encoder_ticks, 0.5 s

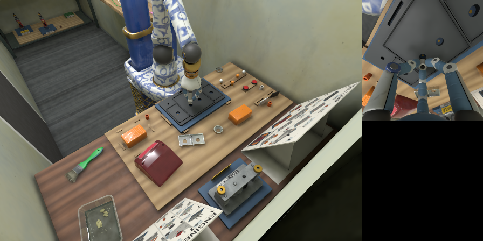R joints 46 -5 34 132 3 53 -28, 346 -54 843, 0 -1 -100, 97 24 0, 14, tips 0 -14 146, 13 7 147, -13 8 146. Torso joints 364. Base. Camera 878 -520 1574, -49 37 -79, 63 78 -2
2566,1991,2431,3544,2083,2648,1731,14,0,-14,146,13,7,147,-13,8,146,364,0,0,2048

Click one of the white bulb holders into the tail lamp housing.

2565,2002,2426,3564,2092,2617,1715,0,0,-9,144,6,3,143,-8,4,143,364,0,0,2048
